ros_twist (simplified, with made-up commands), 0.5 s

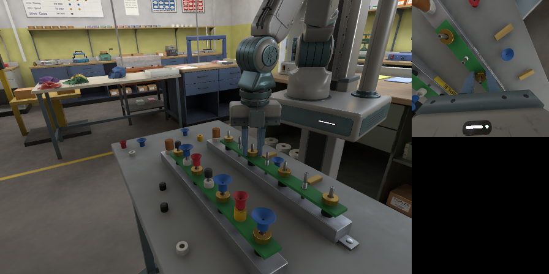R 483 92 69, 0 -1 -100, -74 67 0, 25. Base. Camera 887 412 326, -58 -72 -40, -77 64 -4

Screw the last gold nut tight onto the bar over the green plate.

twist: {linear: {x: 0.001, y: -0.002, z: 0.000}, angular: {x: -0.01, y: -0.02, z: -1.95}}
gripper: {position: 0.020}
cmd_vel: {linear: {x: 0.000, y: 0.000}, angular: {z: 0.002}}
